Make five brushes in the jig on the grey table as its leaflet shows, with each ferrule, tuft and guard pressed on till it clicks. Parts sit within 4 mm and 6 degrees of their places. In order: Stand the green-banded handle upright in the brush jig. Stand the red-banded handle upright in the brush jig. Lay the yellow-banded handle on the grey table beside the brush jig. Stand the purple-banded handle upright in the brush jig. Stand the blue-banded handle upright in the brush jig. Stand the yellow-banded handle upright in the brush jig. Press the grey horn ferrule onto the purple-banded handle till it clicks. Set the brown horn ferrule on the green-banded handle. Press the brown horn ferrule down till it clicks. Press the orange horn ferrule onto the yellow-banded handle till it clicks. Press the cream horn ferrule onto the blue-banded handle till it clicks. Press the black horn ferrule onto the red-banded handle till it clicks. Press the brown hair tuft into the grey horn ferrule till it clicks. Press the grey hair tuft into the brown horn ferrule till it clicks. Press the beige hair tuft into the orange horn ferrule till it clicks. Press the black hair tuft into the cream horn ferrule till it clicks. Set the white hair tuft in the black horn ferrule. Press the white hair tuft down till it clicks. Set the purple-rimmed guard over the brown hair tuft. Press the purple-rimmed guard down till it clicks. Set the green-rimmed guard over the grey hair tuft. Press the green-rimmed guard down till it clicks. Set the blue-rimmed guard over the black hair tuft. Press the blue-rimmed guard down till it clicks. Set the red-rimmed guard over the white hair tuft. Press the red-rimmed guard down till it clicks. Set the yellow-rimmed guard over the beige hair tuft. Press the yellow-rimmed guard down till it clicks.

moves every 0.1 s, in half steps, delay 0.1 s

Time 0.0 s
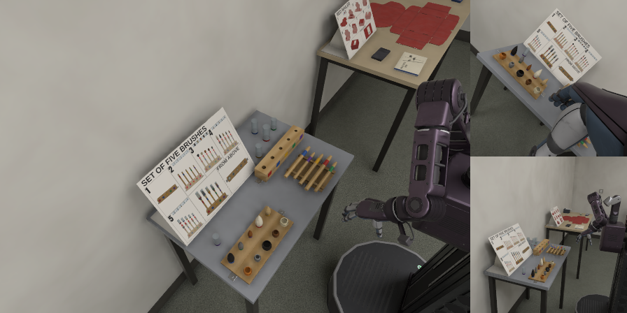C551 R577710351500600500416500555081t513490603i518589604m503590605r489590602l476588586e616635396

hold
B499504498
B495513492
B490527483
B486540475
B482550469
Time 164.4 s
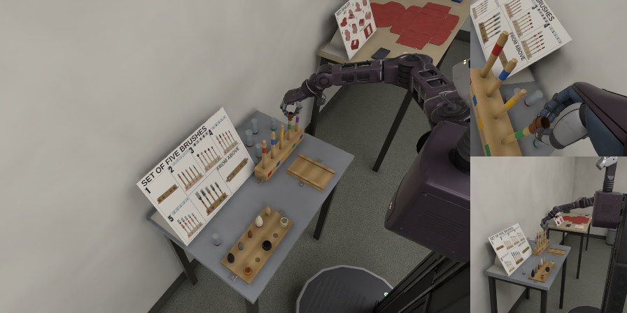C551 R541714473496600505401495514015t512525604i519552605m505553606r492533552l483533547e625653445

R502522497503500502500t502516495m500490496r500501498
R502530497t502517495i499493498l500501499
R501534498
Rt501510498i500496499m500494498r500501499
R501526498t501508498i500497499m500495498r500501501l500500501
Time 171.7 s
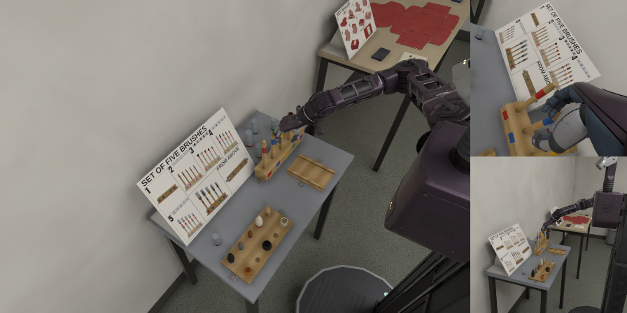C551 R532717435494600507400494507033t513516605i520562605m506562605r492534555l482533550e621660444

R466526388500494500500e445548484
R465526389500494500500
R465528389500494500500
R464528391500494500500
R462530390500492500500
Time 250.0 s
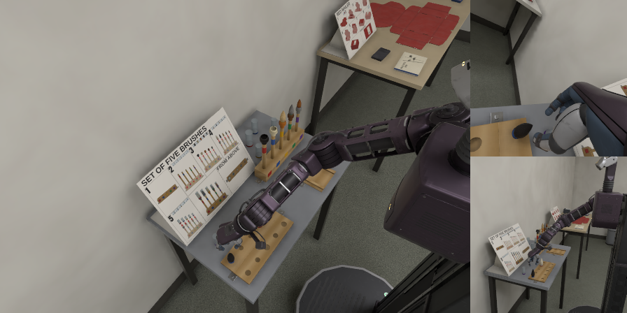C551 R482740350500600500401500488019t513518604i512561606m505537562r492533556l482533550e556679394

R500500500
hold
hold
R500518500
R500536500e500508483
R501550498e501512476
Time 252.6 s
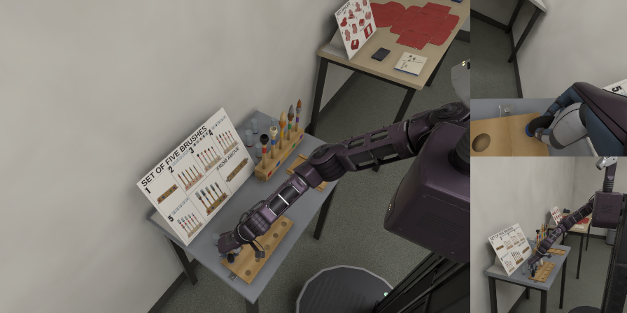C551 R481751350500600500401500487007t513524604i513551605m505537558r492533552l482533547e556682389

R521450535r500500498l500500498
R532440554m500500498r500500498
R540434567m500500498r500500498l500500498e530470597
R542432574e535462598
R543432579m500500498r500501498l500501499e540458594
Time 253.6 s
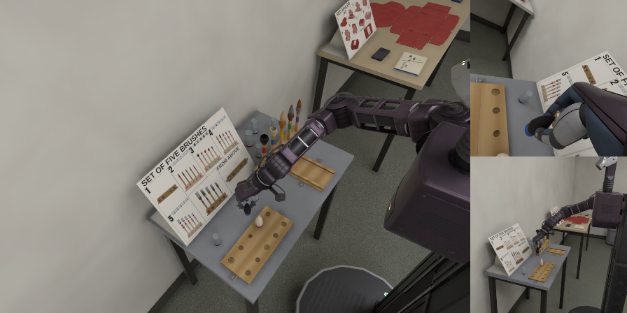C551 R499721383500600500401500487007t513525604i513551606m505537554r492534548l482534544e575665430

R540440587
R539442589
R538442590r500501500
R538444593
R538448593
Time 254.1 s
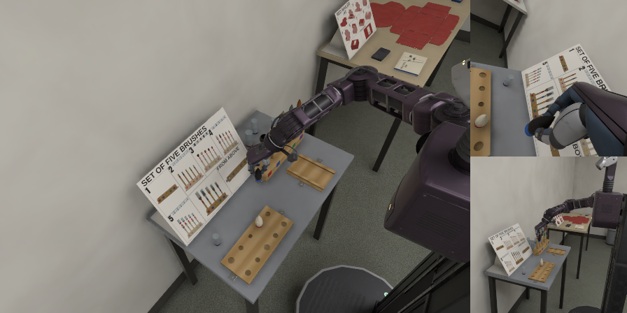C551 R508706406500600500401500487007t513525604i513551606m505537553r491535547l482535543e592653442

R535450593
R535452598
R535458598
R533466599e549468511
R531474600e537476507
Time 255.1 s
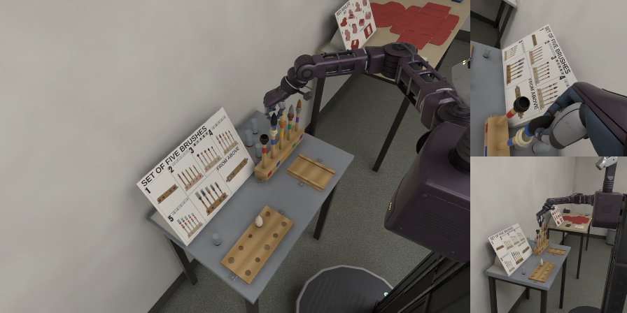C551 R523696450500600500401500487007t513525604i513551606m505537553r491536547l482535543e611645447

hold
hold
hold
R498500496497500498500t503517495i503483494
R496504495494500498500t504526490i505475488m500500501l500500501
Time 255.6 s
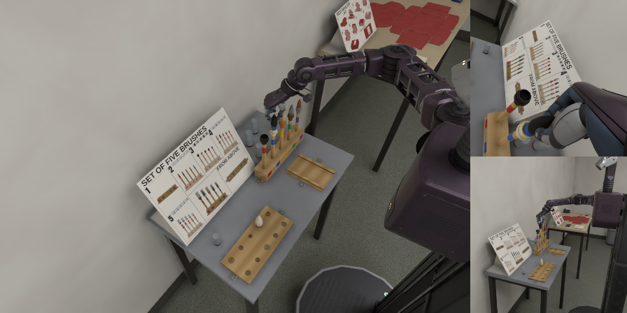C551 R523698451500600500401500487007t513525604i513551606m505537553r491536547l482535543e611645447

R496510495t504531485i506470483
R498514496t504532485i507469483m500501500
R500514497m500500499l500500499
R501514498
R500516497
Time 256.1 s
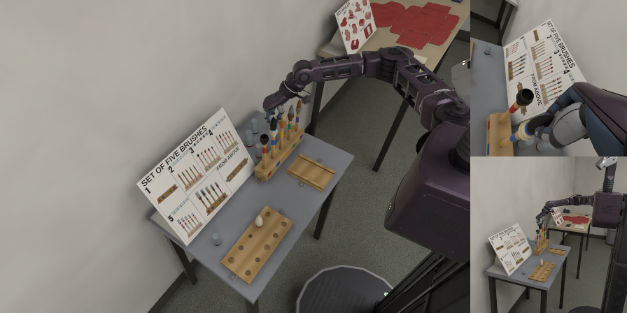C551 R522701450501600497401500487006t514526604i513550605m506538553r491536547l481535543e610647447

R500520497
R502528497500500497500
R503534500
R503532500
R503530500
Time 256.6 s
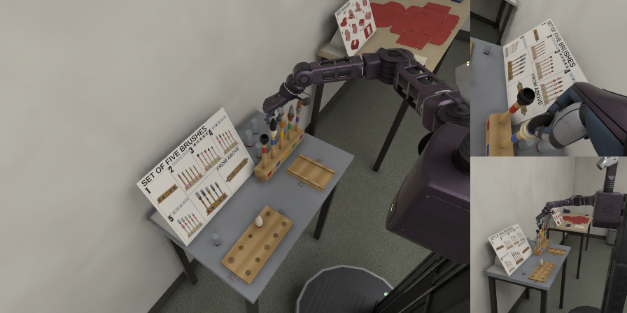C551 R522702450500600497401499488006t514526604i513551605m506538553r491536547l481535542e609648447

R502518501
R502504501
R500494500
R501486498
R500486497
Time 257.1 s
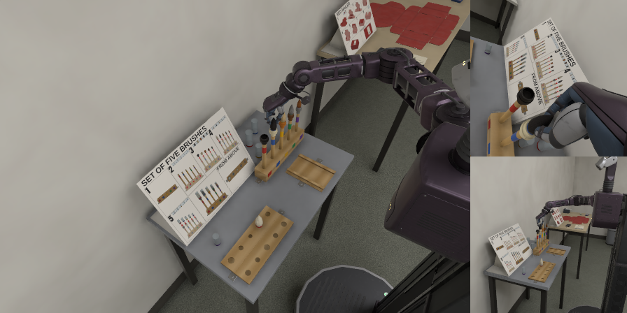C551 R522701450502600497401501488006t514526604i513550605m506538553r491536547l481535542e609647447

hold
hold
hold
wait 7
R501504496
R501508496t502525490i505476489
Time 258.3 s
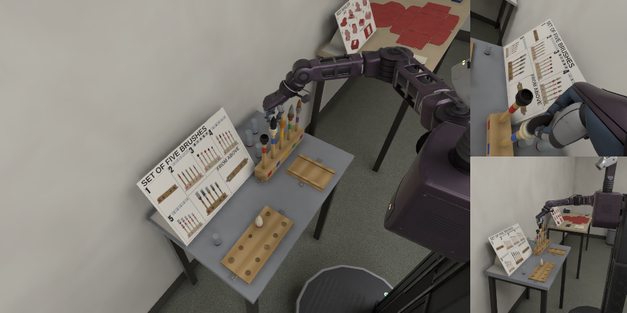C551 R522700450501600497401501488006t514526604i513550605m506538553r491536547l481535542e609647447

Rt500509498i501491498
R501504498t500499500i500501500
Rt500497500i500503500
R500498497t500501499i500499499
R500484497t500500499i500500499
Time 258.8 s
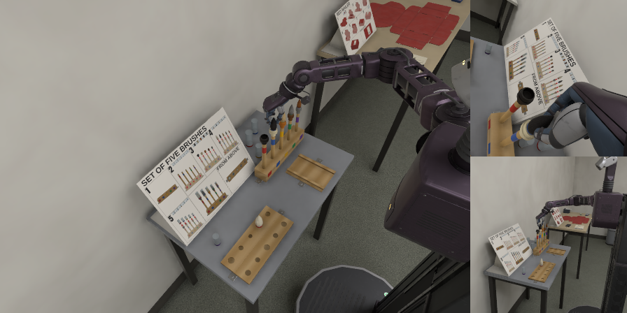C551 R522701450501600497401501488010t514523605i513553606m506537552r491536547l481535542e609647447

R500470497t500493500i500508500m500500502r500500501l500500501
R500458497t500491500i500511500m500499504r500500503l500499503
R500456493t499493500i500509500m500499507r500499503l501497504e505474504
R499472477m500499506r500498505l501499503e503482502
R497496458t499500500m500500505r500499503l501498503
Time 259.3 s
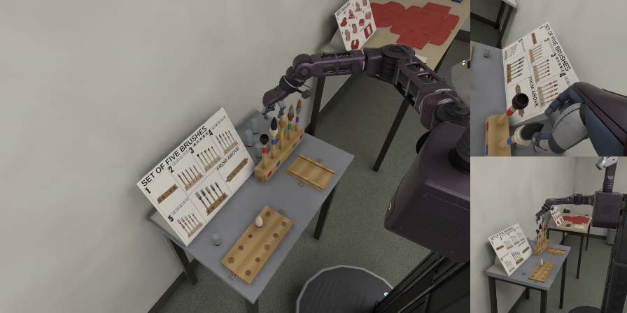C551 R522694450501600497401501488021t513516604i513562605m506536558r491535550l482533546e610643447

R494522434m500500503r500500503
R492538417502500501500r500500503l501499502
R489548404m500500501r500500502
R485554402r500500502l500500501
R484558401r500500501l500500501
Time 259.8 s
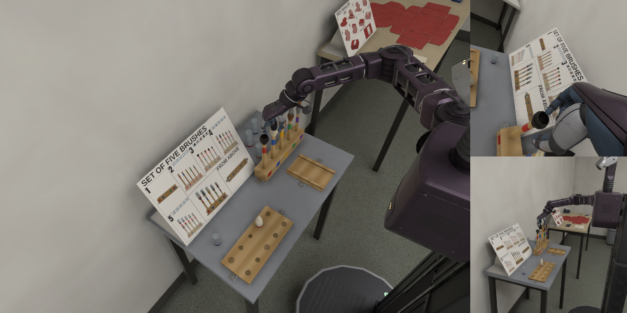C551 R521700434501600498401501488021t513516604i513562605m506536562r492534554l482532548e608646447

R482558400502500501500m500500501
R479560400l500501501
R477562403e448548476
R476562405
R473562405502500501500
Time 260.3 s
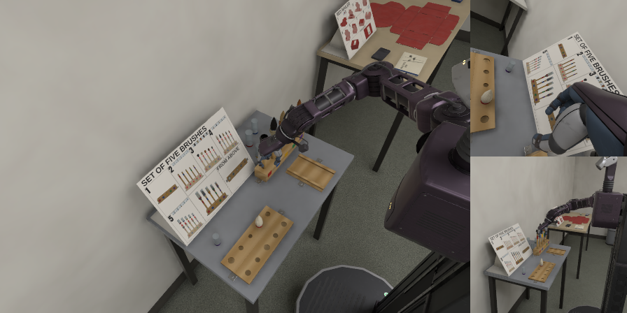C551 R515717408501600499401501488021t513516604i513562605m506536563r492534555l482533550e595660441

R472564407
R471566411502500501500
R474564421
R476558435502500501500
R483548455
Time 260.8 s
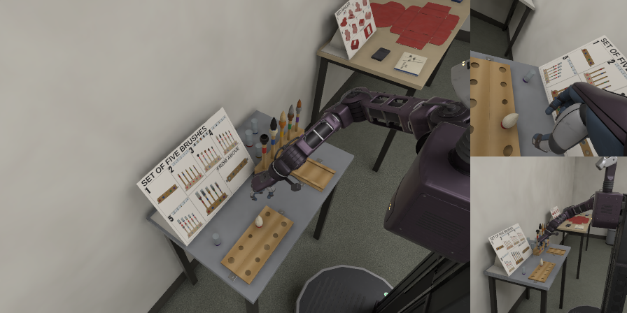C551 R508733386501600499401501488021t513516604i513562605m506536563r492534555l482533550e583675429

R490536473
R497520488
hold
hold
R498498499
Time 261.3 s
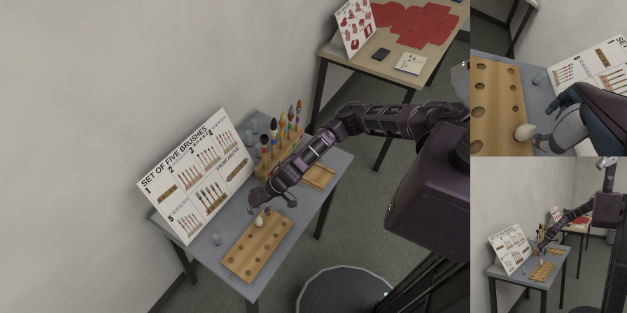C551 R506739382500600500401500488021t513516604i513562605m506536563r492534555l482533550e581678425

hold
R498510499e497498498
R500528497e496506492
R498544496
R498554496
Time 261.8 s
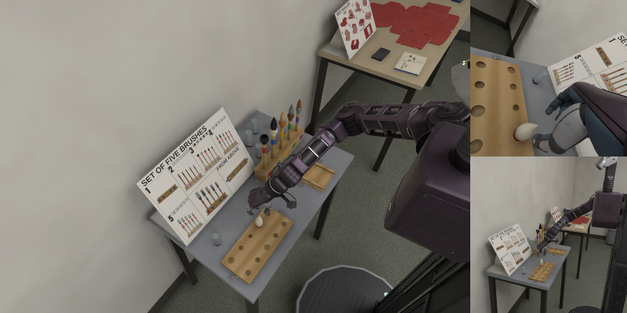C551 R506742382500600500401500488021t513516604i513562605m506536563r492534555l482533550e581678424

R500550497
R501536498
R500520497
hold
hold
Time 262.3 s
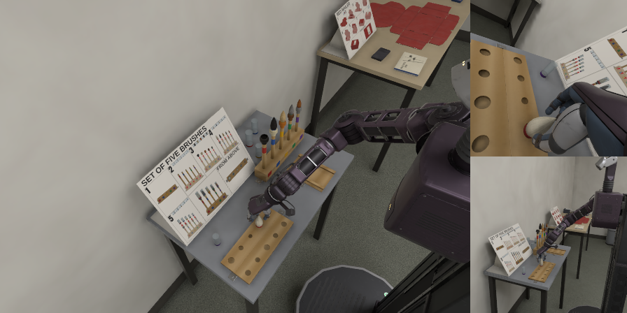C551 R506752382500600500401500488021t513516604i513562605m506536563r492534555l482533550e581683420

hold
R501500498t500505500i500496500
hold
Ri500496500
R498500499t500504500i500496500
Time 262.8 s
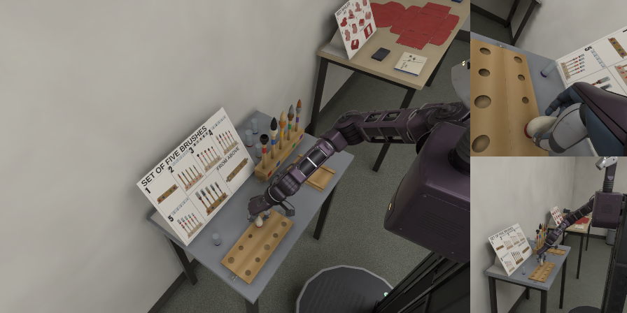C551 R506752382500600500401500488016t513520604i513560605m506536563r492534555l482533550e581683420

Rt500503500i500496500
R500500497t500503500i500496500
Rt500504500i500496500
Ri500496500
Rt500502499i500497499
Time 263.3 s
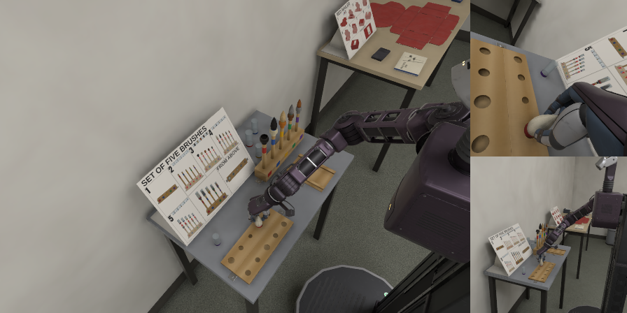C551 R506752382500600500401500488010t513524605i513555605m506536563r492534555l482533550e581683420

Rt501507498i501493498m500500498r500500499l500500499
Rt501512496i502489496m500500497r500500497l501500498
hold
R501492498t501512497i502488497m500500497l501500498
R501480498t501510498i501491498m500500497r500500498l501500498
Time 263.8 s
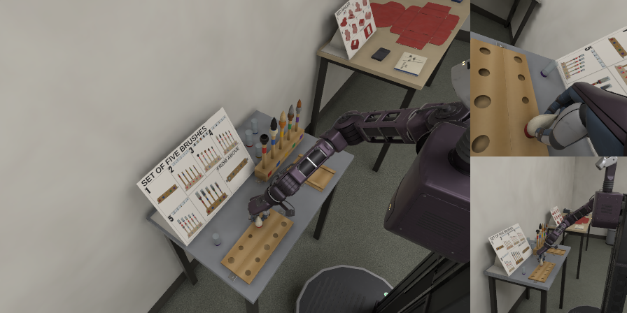C551 R506752382500600500401500488008t513525604i513554605m506536560r492534553l482533548e581683420

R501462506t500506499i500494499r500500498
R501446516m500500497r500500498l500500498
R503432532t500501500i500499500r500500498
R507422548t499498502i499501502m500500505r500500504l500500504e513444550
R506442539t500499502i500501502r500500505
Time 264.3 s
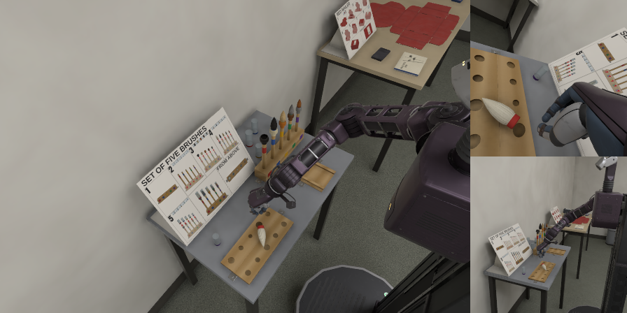C551 R506742385500600500401500488000t513531603i514547604m506536556r492534550l482533546e582678426

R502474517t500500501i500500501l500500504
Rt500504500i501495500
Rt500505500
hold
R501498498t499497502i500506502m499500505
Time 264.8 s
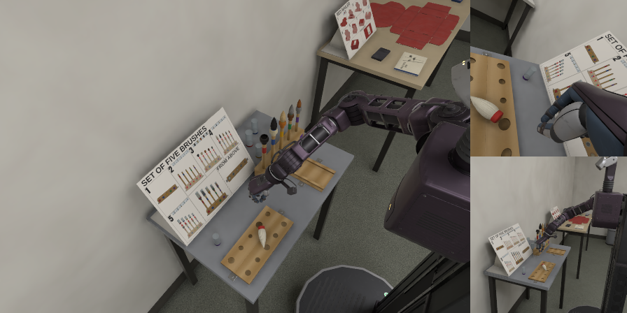C551 R507735390500600500401500488000t513534605i514545606m506536562r492534555l482533550e583672430

Rt499482503i500521503m499506522
Rt500467501i502535501m499527539
R500500497t501462497i504533498m501548537
Rt501472496i504522497m504544522
Rt500483496i502510498m500531506
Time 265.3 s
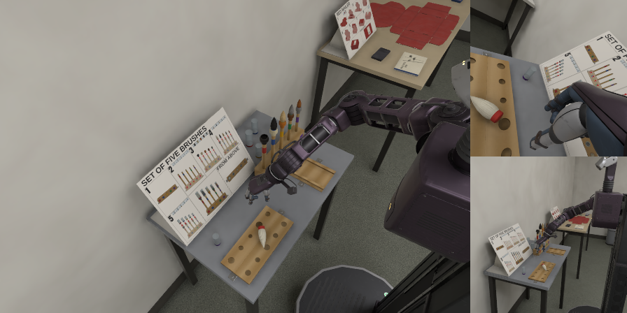C551 R507735390500600500401500488059t513501606i517578607m506567604r492534555l482533550e583672430

Ri503510497m499514500
hold
Rm499503500 B500501499
B499508494
Ri500503499 B498521485
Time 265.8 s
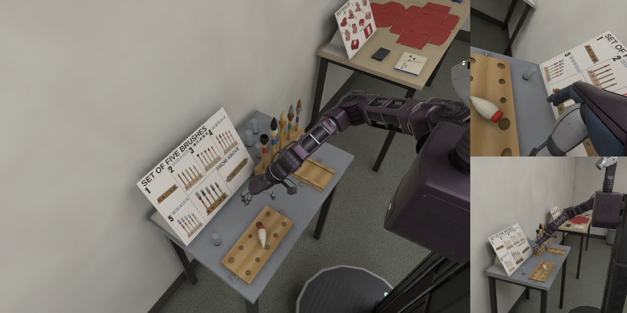C551 R507735390500600500401500488081t512490603i520586605m505589606r492534555l482533550e584672430

B496536475
B495548466
B495557459
B495562455
B495562455
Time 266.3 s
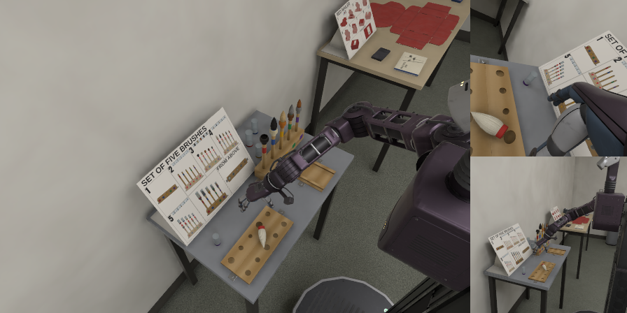C551 R504735382500600500400500497081t512490603i520588605m505590606r492534555l482533550e584672415

B495557459
B496548466
B496537474
B498522484
hold
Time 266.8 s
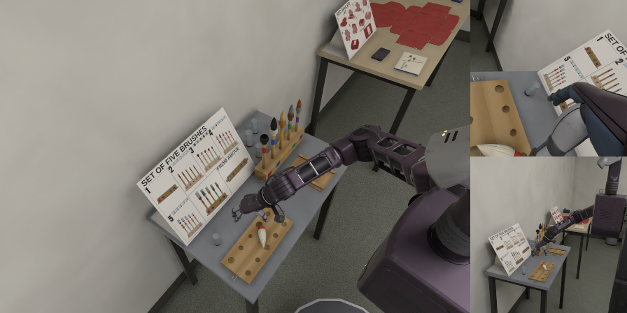C551 R499735372500600500401500511081t512490603i520588605m505590606r492534555l482533550e583672393

hold
hold
hold
hold
hold
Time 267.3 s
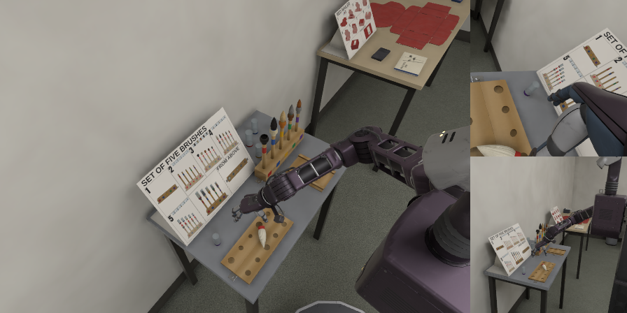C551 R499735373500600499401500512081t512490603i520588605m505590606r492534555l482533550e583672393

hold
hold
hold
hold
hold
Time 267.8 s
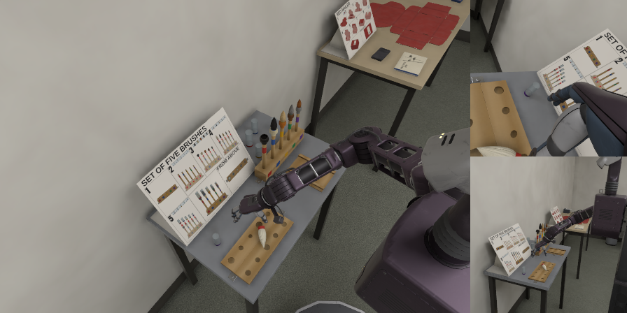C551 R499735372500600500401500512081t512490603i520588605m505590606r492534555l482533550e583672393

R500504497
R500516497e500518500
R500532497e500534500
R500540497e502542501
R500534500e502536501
R498520499e500524500
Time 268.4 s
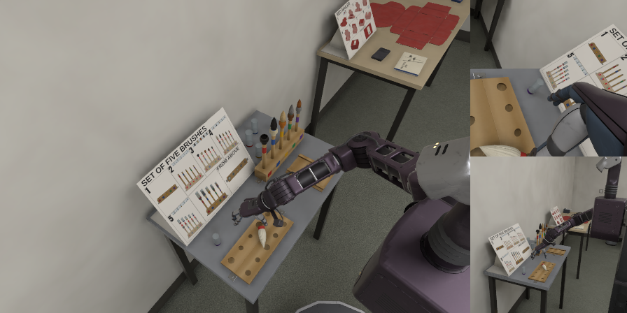C551 R499741372500600500401500512081t512490603i520588605m505590606r492534555l482533550e583680393

Re500508500
R500500497
hold
hold
hold
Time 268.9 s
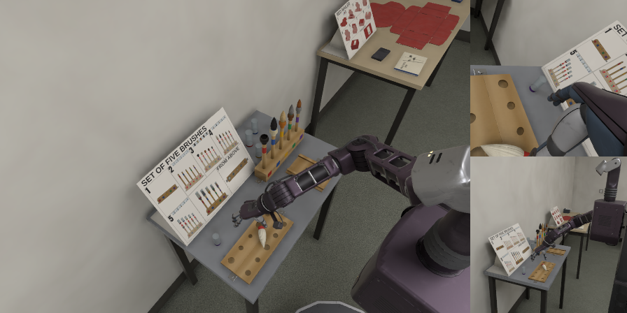C551 R499743372500600500401500512081t512490603i520588605m505590606r492534555l482533550e583681393

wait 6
R500496497t500509502i500495501m500494500
R502494497503498500500t500517502i500488501m500488500
R506496495504496501500t500516501
R509498494506496499500t500511500i500493499m500489500
R513502492506494499500t500509500i500494499m500489500
R513504492507494500500i500491500m500488500
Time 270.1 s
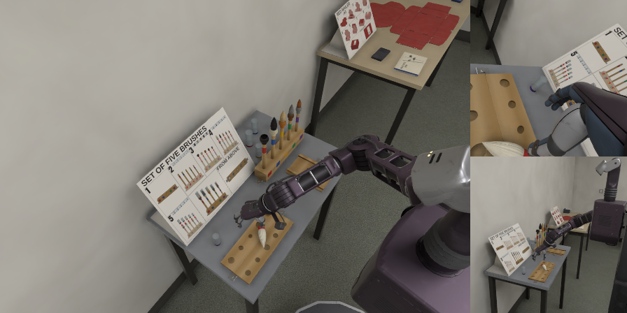C551 R500742372500600502400500510057t513507605i520575606m505576606r492534555l482533550e584680393

R516508492507492500500t500507500i500489500m500489500
R517510490508492499500i500491500m500495500
R519512491508490499500m500496500
R519512491510490500500t500499500i500499500m500499500
R517512490509492502500t500504499i500497499m500496499r500500499l500500499
